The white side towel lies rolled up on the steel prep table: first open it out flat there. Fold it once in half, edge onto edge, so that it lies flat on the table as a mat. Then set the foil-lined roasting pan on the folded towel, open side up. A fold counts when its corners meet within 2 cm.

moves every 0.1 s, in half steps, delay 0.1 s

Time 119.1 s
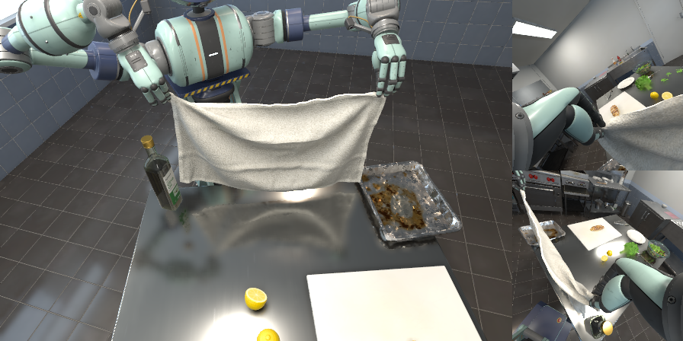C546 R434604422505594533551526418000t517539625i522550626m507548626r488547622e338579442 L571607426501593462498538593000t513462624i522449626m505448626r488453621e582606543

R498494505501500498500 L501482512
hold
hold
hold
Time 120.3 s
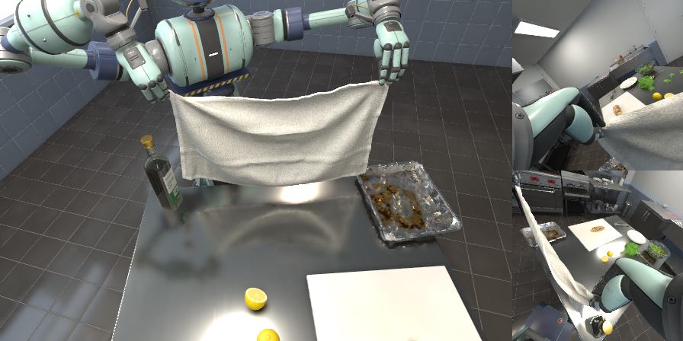C546 R434604423506594533551526418000t517539625i522550626m507548626r488547622e338579442 L572605428501593463497537593000t513462624i522449626m505448626r488453621e582606544

hold
hold
hold
hold
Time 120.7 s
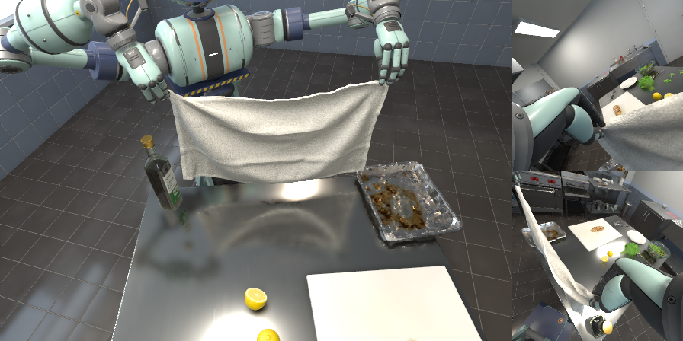C546 R434604423506594533551526418000t517539625i522550626m507548626r488547622e338579442 L572605428501593463497537593000t513462624i522449626m505448626r488453621e582606544

hold
hold
hold
hold
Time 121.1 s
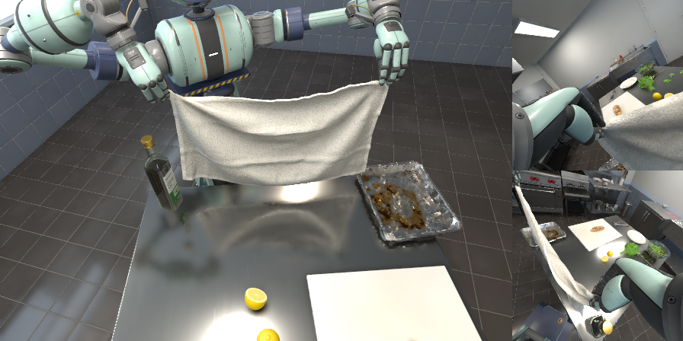C546 R434604423506594533551526418000t517539625i522550626m507548626r488547622e338579442 L572605428501593463497537593000t513462624i522449626m505448626r488453621e582606544

hold
hold
hold
hold
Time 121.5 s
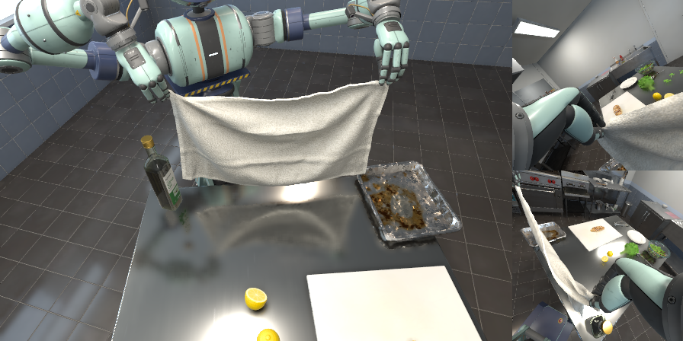C546 R434604423506594533551526418000t517539625i522550626m507548626r488547622e338579442 L572605428501593463497537593000t513462624i522449626m505448626r488453621e582606544

hold
hold
hold
hold
hold
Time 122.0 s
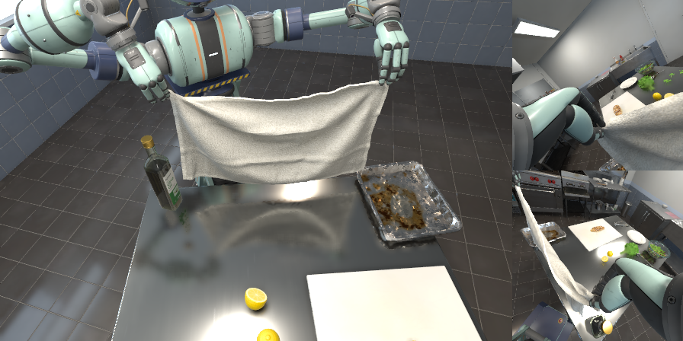C546 R434604423506594533551526418000t517539625i522550626m507548626r488547622e338579442 L572605428501593463497537593000t513462624i522449626m505448626r488453621e582606544

hold
hold
hold
hold
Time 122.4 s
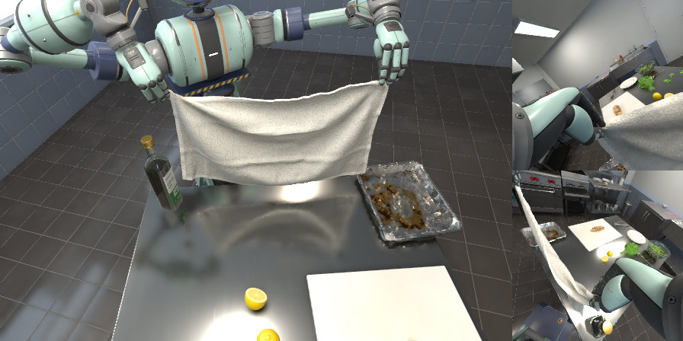C546 R434604423506594533551526418000t517539625i522550626m507548626r488547622e338579442 L572605428501593463497537593000t513462624i522449626m505448626r488453621e582606544

hold
hold
hold
hold
hold
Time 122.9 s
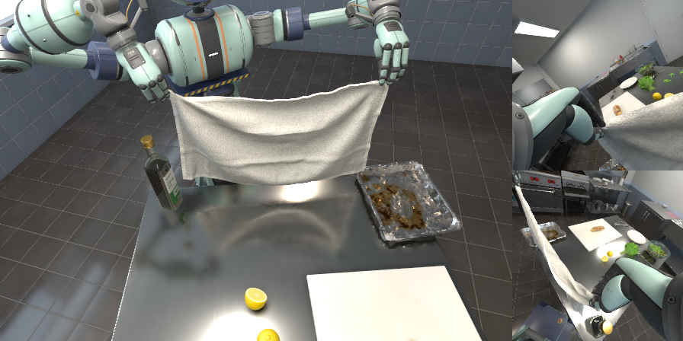C546 R434604423506594533551526418000t517539625i522550626m507548626r488547622e338579442 L572605428501593463497537593000t513462624i522449626m505448626r488453621e582606544

hold
hold
hold
hold
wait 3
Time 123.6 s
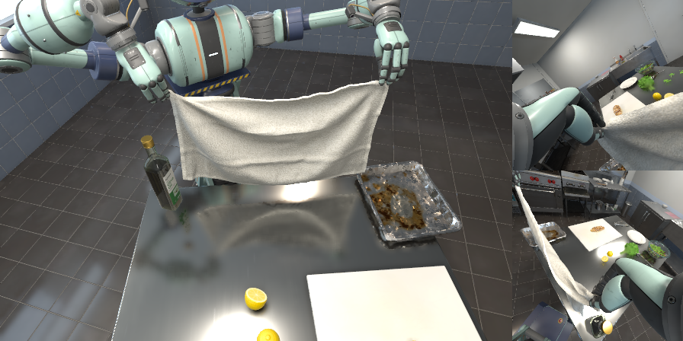C546 R434604423506594533551526418000t517539625i522550626m507548626r488547622e338579442 L572605428501593463497537593000t513462624i522449626m505448626r488453621e582606544

hold
R496496529499500502500 L493496525
R494494552500502504500 L488494550
R491492562 L487490562502500501500e500496524
R492492565501500503500e511486496 L489490563
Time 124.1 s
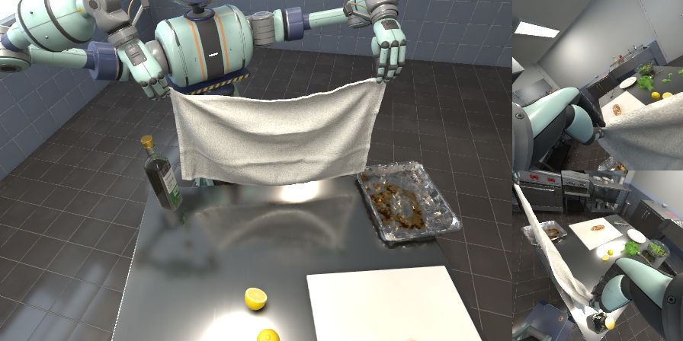C546 R433604427505594533550527417000t517539625i522550626m507548626r488547622e338578443 L571605432502593463497537593000t513462624i522449626m505448626r488453621e582606548

R491494562500500504500e512484497 L488492560502500501500
R491496558502500505500 L486494555
R494496557503500503500 L488494556504500502500
R495494555501502503500 L489492552
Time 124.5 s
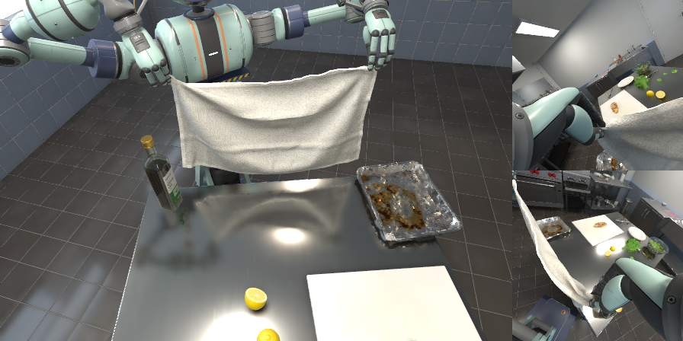C546 R431603441502594533548528417000t517539625i522550626m507548626r488547622e337575445 L568603445501593464497536593000t513462624i522449626m505448626r488453621e582606559

R494494537 L492494536
hold
hold
L499498497
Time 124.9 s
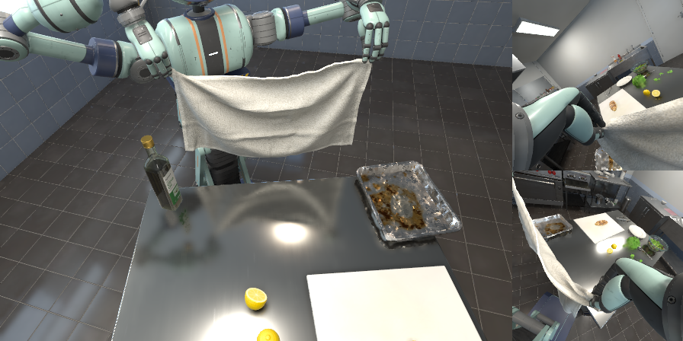C546 R431602448501594533547529417000t517539625i522550626m507548626r488547622e337573448 L567603453501594465497535594000t513462624i522449626m505448626r488453621e581607564

hold
R500498504
L499496506
hold
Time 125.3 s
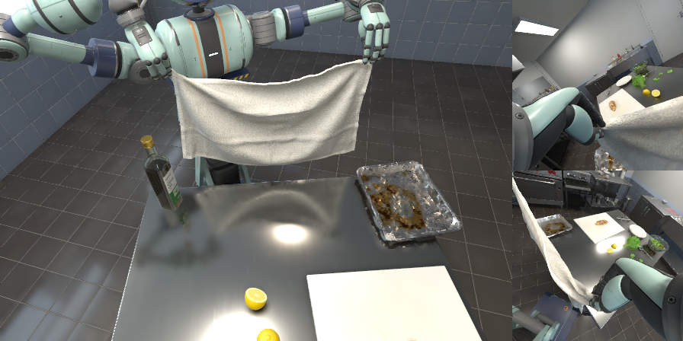C546 R431603447501594533547529417000t517539625i522550626m507548626r488547622e337573448 L567603452501594465497535594000t513462624i522449626m505448626r488453621e581607564

hold
hold
hold
hold
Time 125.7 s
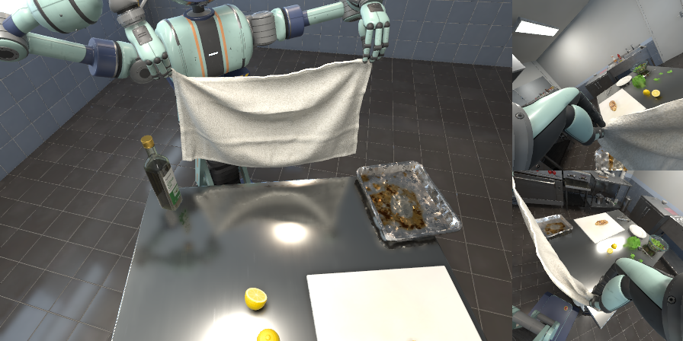C546 R431603448501594533547529417000t517539625i522550626m507548626r488547622e337573448 L567603452501594465497535594000t513462624i522449626m505448626r488453621e581607564

hold
hold
hold
R498500504
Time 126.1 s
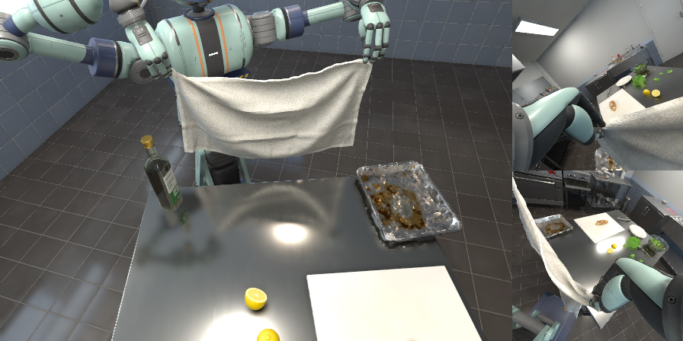C546 R431603448501594533547529417000t517539625i522550626m507548626r488547622e337573448 L567603453501594465497535594000t513462624i522449626m505448626r488453621e581607564

R498508504e515506487 L499508502e504508477
R498522504e515522487 L498524504e504524477
R498538504e515536487 L498540504e504540477
R498548504e512540488 L498548504e504546477
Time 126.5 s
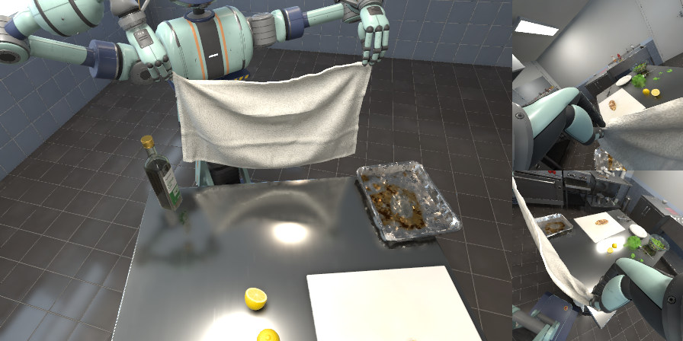C546 R431607448501594533547529417000t517539625i522550626m507548626r488547622e337578447 L567607452501594466497534594000t513462624i522449626m505448626r488453621e581612564

R498546504e512538488 L498544504e503542479
R498538504e514534489 L498536504e504538477
R498534504e514532489 L498534504e504536476
R498532504e513530491 L498534504e504536476
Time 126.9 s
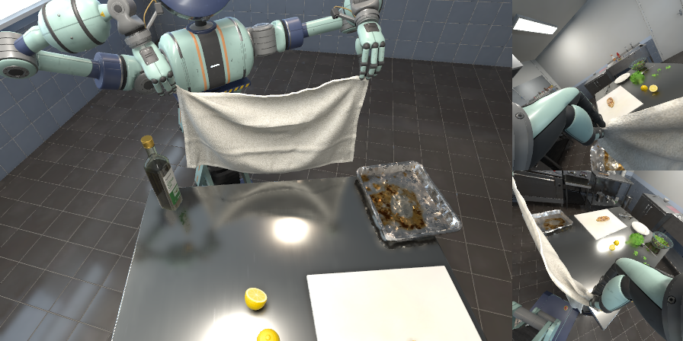C546 R431617448501594533547529417000t517539625i522550626m507548626r488547622e337588447 L567617452501594465497535594000t513462624i522449626m505448626r488453621e581621565

R498532504e513530491 L498532504e504534476
R498534504e514532489 L498534504e504534477
R497532503e514532489 L498532504e504534476
R497524503e515528491 L498524504e504532473
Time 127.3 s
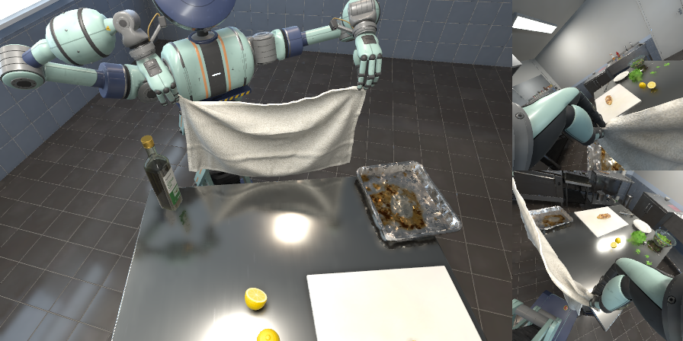C546 R431625448501594533547529417000t517539625i522550626m507548626r488547622e337596447 L567625453501594465497535594000t513462624i522449626m505448626r488453621e581630564

R498510504e515516491 L497510501e504520471
hold
L498496504
hold
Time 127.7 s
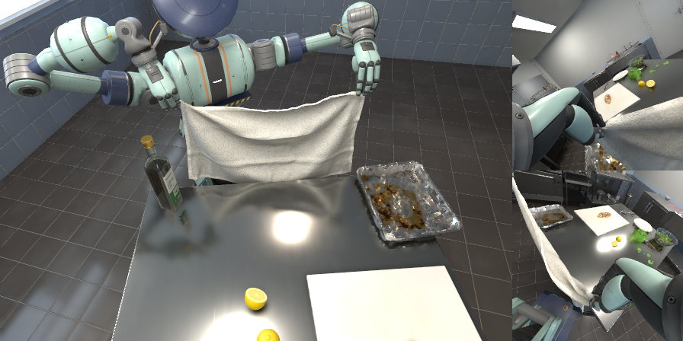C546 R431628448501594533547529417000t517539625i522550626m507548626r488547622e337599447 L567628452501594465497535594000t513462624i522449626m505448626r488453621e581632563

hold
hold
hold
hold
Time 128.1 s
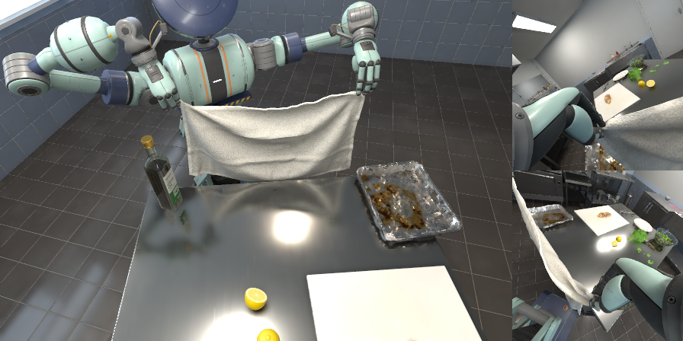C546 R431628448501594533547529417000t517539625i522550626m507548626r488547622e337598447 L567628452501594465497535594000t513462624i522449626m505448626r488453621e581632564

hold
hold
hold
hold
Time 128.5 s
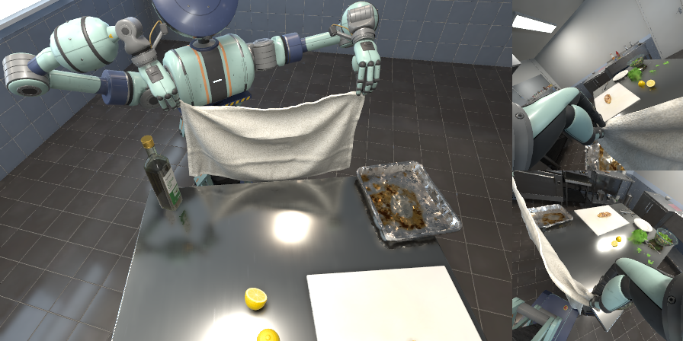C546 R431628448501594533547529417000t517539625i522550626m507548626r488547622e337598447 L567628452501594465497535594000t513462624i522449626m505448626r488453621e581632564

hold
hold
hold
hold
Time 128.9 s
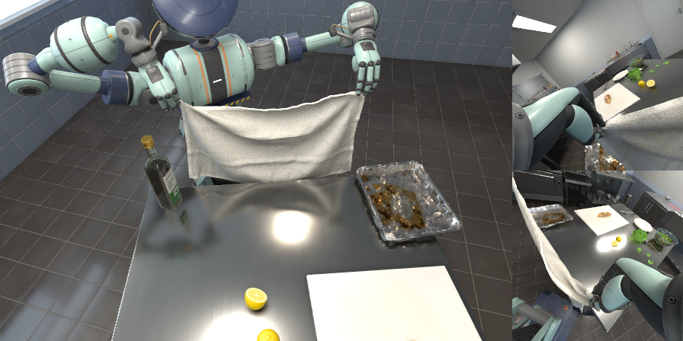C546 R431628448501594533547529417000t517539625i522550626m507548626r488547622e337598447 L567628452501594465497535594000t513462624i522449626m505448626r488453621e581632564

hold
hold
hold
hold
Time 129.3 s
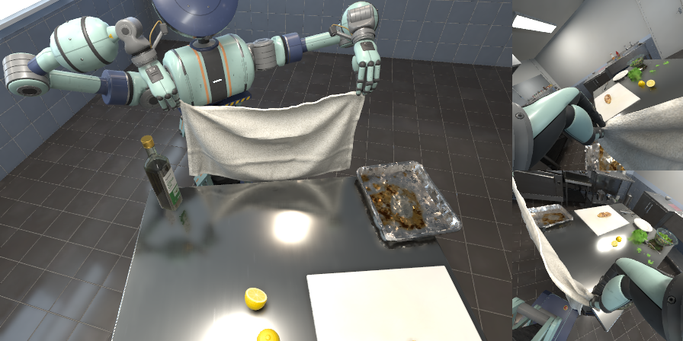C546 R431628448501594533547529417000t517539625i522550626m507548626r488547622e337598447 L567628452501594465497535594000t513462624i522449626m505448626r488453621e581632564

hold
hold
hold
hold
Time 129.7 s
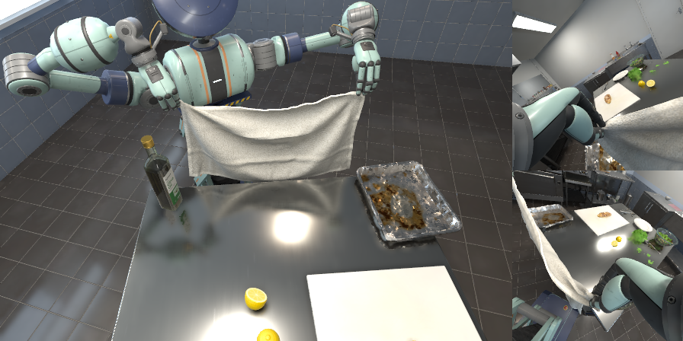C546 R431628448501594533547529417000t517539625i522550626m507548626r488547622e337598447 L567628452501594465497535594000t513462624i522449626m505448626r488453621e581632564

hold
hold
hold
R498500475497502501500 L495500473501500498500
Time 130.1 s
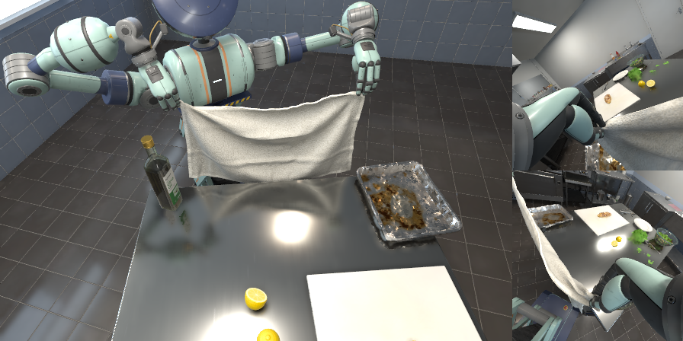C546 R431628448501594533547529417000t517539625i522550626m507548626r488547622e337598447 L567628452501594465497535594000t513462624i522449626m505448626r488453621e581632564

R499504445495504502500 L492502446
R498508431494504504500 L490508434
R500512432494506504500 L490514434
R503518440496508505500 L494520440498498499500
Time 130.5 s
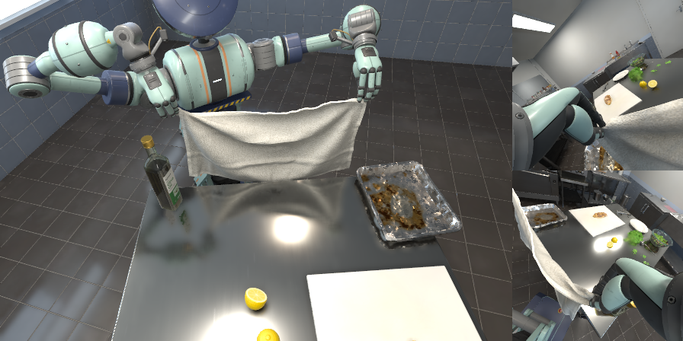C546 R431629438500595531545527415000t517539625i522550626m507548626r488547622e338600445 L566629443501594466497534594000t513462624i522449626m505448626r488453621e582631554

R505522445496508505500 L497524448
R505528445496508505500e529502469 L499530449496496500500
R505534445498508505500 L499536449494496499500e497506448
R503538446499508506500 L500540447494496499500e496508450
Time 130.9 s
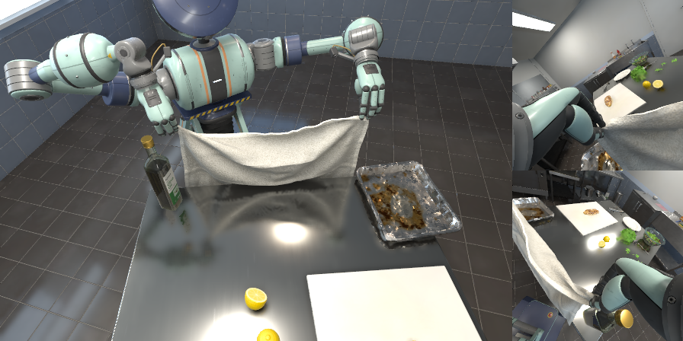C546 R432635422498596528538527411000t517539625i522550626m507549626r488547622e342601441 L566636428502593464495536593000t513462624i522449626m505447626r488453621e582632542

R501540450499508508500 L502540452e496514450
R497544454500506509500 L502544457496496498500e495520447
R494546455502506510500 L504544458
R492546455501506507500 L504548458496496500500
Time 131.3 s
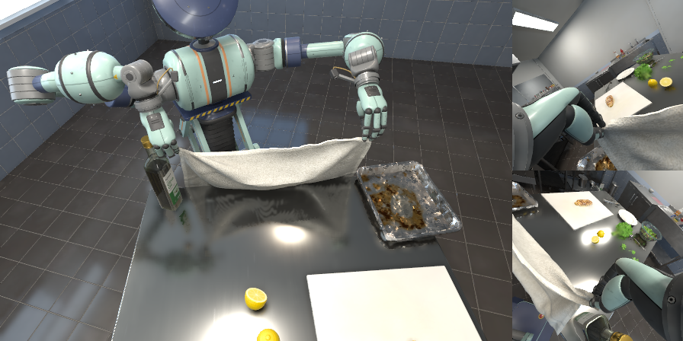C546 R432645410493595529532530410000t516539625i522550626m507549626r488547622e345602437 L567645416504592462493538592000t513462624i522449626m505447626r488453621e582635535

R492546455499504506500 L504546458496496500500
R491548456 L504546458496496500500
R489548456499502502500 L502546457494494499500
R488546455 L504546458495494498500
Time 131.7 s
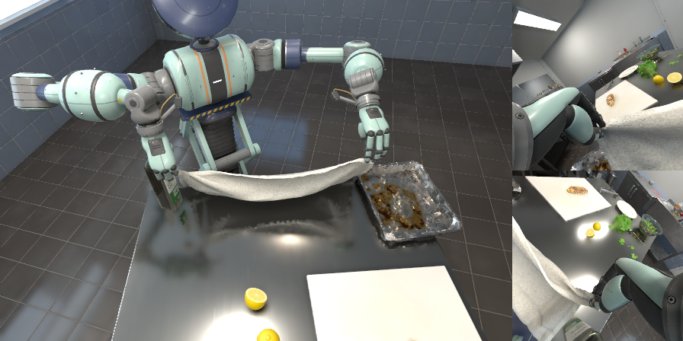C546 R431654401490595530528531409000t516539625i522550626m507549626r488547622e347604434 L568655407504592460490540591000t513462623i522449626m505447626r488453621e581639530

R488546455 L502546457495494498500
R489546456 L503546455494494499500
R491546456498498499500 L503548455496494500500
R493546457495498498500 L504546458496494498500
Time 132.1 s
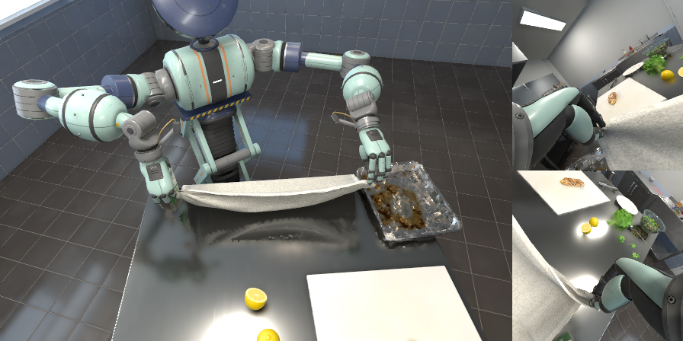C546 R429666388490595530528531409000t516539625i522550626m507549626r488547622e348609430 L569667395507590456486544589000t513461623i522449626m505447626r488453621e578646520

R493548457493498497500e524522471 L501546459495494498500
R493548457493496497500 L499546458494494499500
R493548457493496497500 L500546456494496499500
R495546458492498499500 L500546456495496498500
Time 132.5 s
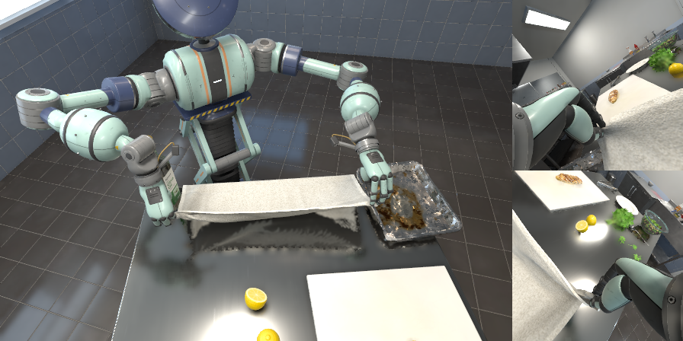C546 R428677378491596525531527409000t516539625i522550626m507549626r488547622e349614427 L570678385510588454483547586000t513461623i522449626m505447626r488453621e574653511

R495546458492496499500 L501546459495494498500e464526440
R496544461493496497500 L500546461
R494542464491496496500 L500540462496496500500
R496538470491496496500e537500477 L498538466496494500500
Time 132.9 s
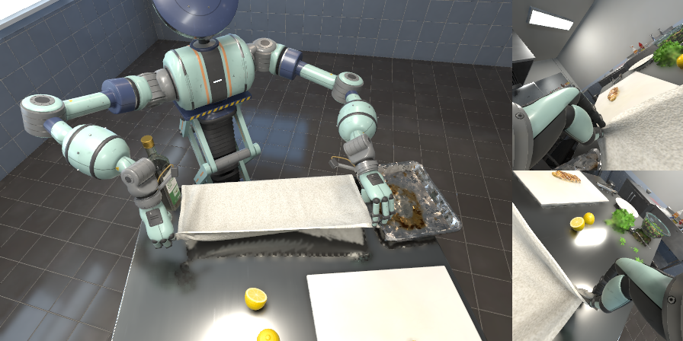C546 R428687369492598521533522408000t516539625i522550626m507549626r488547622e351616425 L571687376512587452481550585000t513461623i522449626m505447626r488453621e570657505

R497534472491496496500e539498478 L498536471496494498500
R497530472490496498500e539500478 L497534472496496498500
R496534476492494498500e541498477 L497532472496496498500
R496532474491494496500e539502476 L497530472496496498500
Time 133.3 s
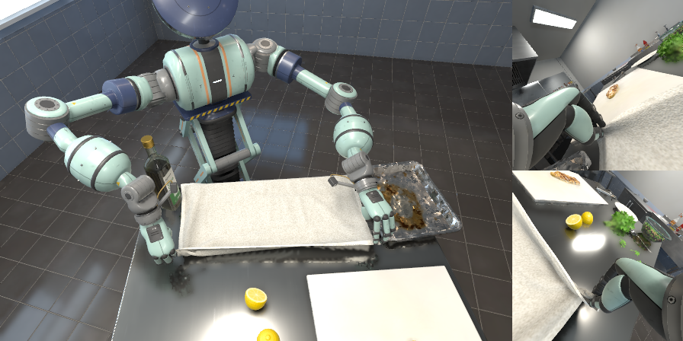C546 R428695361494599514537515408000t517539625i522550626m507549626r488547622e353616423 L571695368514585450478552582000t513461623i522449626m505447626r488453621e563662497

R496530474491496496500e539506476 L496528476496496498500
R498520486495498498500 L494518489
hold
R498496505
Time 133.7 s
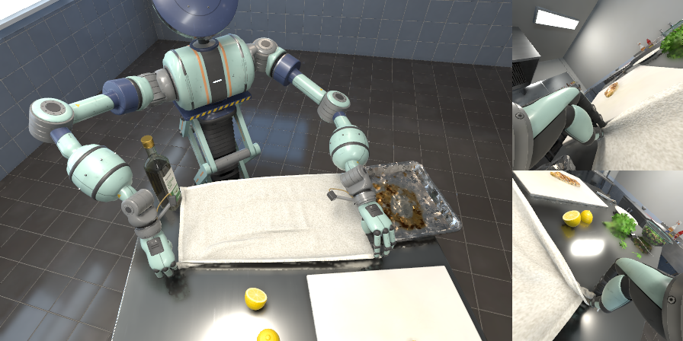C546 R428702355496600509541510409000t517539625i522550626m507549626r488547622e357617421 L571701361516584448476554581000t512461623i522449626m505447626r488453621e557666491

hold
hold
hold
L496502505
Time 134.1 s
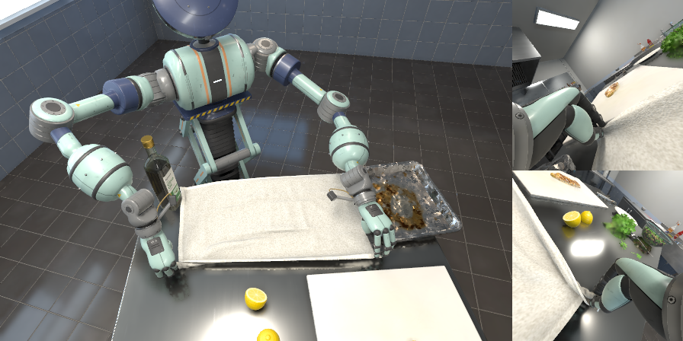C546 R428701356496600508541509409000t517539625i522550626m507549626r488547622e356617421 L571701362516584448476554580000t512461623i522449626m505447626r488453621e557666491

R497498503 L496502505
hold
hold
R497500503
hold
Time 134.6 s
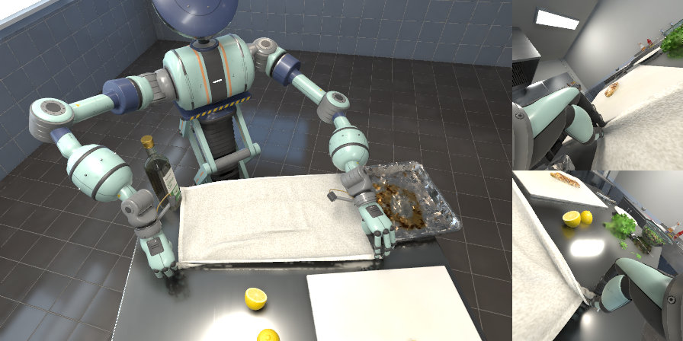C546 R428701355496600508541509409000t517539625i522550626m507549626r488547622e356617421 L572701361516584448476554580000t512461623i522449626m505447626r488453621e557666491

hold
R500498500t502531485i498482492m498490494r500502500 L496498505t506472487i497517492m500509495r499498501
R502498496t500513493i499497497m498502497r499511501 L495496502t504489495i498502497m499498498r499491501
R502500495t499492499i500514500m499514500r500516500 L496496500t503509500i499488499m499487499r499481501
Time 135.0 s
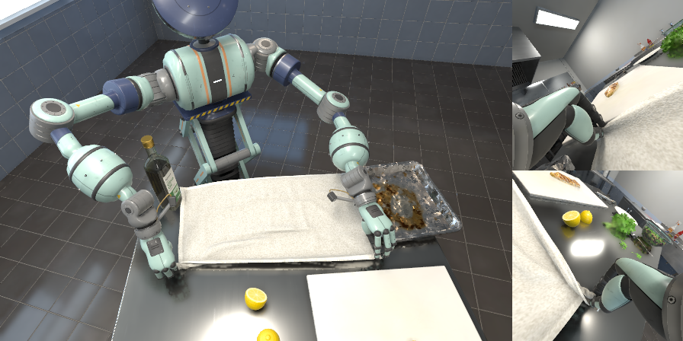C546 R428702355496600508541509409000t516539625i521550626m505548626r488548622e357617421 L572701361516584448476554580000t512461623i522449626m505447626r488453621e556666490

R501502494t500484500i501519500m501519500r500518500 L496496500t503517502i499482501m500484500r500479500
R502500492t500481500i500520499m501516499r501511499 L497494501t503520502i500481500m500484500r501485500
R503498493t500487501i500511500m500512500r500509500 L495494502t501512501i500488500m500492500r501491499
R502498495t500496500i500503500m500506500r500505500 L494494504t500504500i500496499m500497500
